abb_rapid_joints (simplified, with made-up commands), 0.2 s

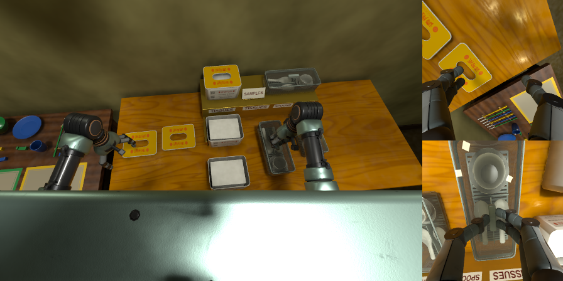R joints 3 12 95 15 -98 -95, 431 -290 109, -2 6 -100, -12 99 6, 7, tips 0 -12 145, 12 12 147, -12 12 146. L joints -10 31 110 30 -97 -22, 366 361 147, 0 0 -100, -84 54 0, 102, tips 0 60 145, 12 -59 147, -12 -58 147. Torso joints 945. Base. Head 0 65. Camera 114 0 834, 42 0 -91, 0 -100 0
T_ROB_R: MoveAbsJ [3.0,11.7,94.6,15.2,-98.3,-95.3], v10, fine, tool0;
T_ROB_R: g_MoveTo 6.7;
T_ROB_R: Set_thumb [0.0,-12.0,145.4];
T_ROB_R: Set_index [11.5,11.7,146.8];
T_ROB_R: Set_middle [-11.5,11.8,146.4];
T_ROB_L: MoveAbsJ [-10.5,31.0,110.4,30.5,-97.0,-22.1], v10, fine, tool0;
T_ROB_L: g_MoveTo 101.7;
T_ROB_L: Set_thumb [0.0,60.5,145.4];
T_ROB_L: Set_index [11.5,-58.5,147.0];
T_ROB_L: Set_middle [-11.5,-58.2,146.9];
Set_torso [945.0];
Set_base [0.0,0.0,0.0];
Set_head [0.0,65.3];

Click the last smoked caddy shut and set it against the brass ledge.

T_ROB_R: MoveAbsJ [7.9,15.0,87.4,18.0,-96.2,-96.1], v300, fine, tool0;
T_ROB_R: g_MoveTo 0.0;
T_ROB_R: Set_thumb [0.0,2.4,138.9];
T_ROB_R: Set_index [11.5,-1.2,141.3];
T_ROB_R: Set_middle [-11.5,-0.1,141.8];
T_ROB_L: MoveAbsJ [-10.6,31.0,110.5,30.5,-96.9,-22.1], v10, fine, tool0;
T_ROB_L: g_MoveTo 102.2;
T_ROB_L: Set_thumb [0.0,60.2,145.4];
T_ROB_L: Set_index [11.5,-58.9,147.0];
T_ROB_L: Set_middle [-11.5,-57.8,146.8];
Set_base [0.0,-0.1,0.0];
